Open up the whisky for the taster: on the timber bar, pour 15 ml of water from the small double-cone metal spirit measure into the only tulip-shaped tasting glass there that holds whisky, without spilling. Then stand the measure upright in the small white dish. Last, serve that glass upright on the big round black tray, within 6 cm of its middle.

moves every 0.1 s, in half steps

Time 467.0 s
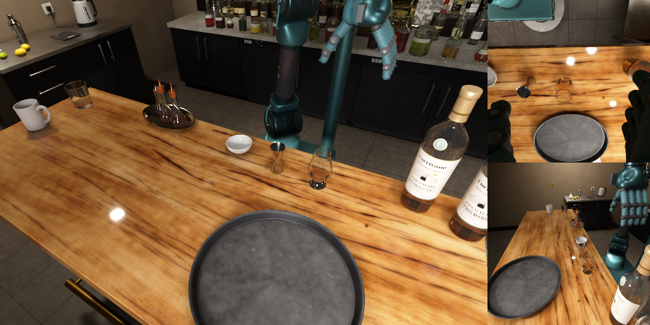C540 R562564417500600500586500450126t500424645i535574647m512574647r488574647l465574647

hold
Ri500503499l500503499
Ri500511495l500511495
Ri500517491l500517491
Ri500521487l500521487
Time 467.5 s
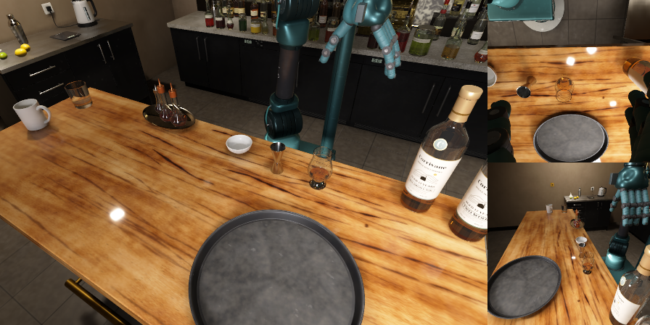C540 R562564417500600500586500450126t500424645i535586641m512574647r488574647l465586641

Ri500516489l500516489
Ri500511492l500511492
Ri500507495l500507495
hold
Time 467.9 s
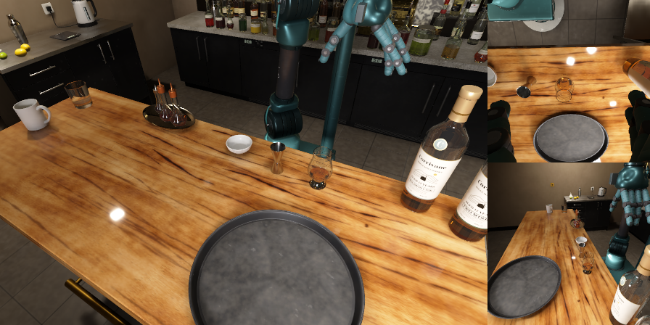C540 R562564417500600500586500450126t500424644i535601630m512574647r488574647l465601630

Ri500502498l500502498
R493504496500498500500t500504500m500496500r500496500
R483512492497494500500t500507500m500493500r500493500
R464524484496486502500t500510500m500490500r500490500
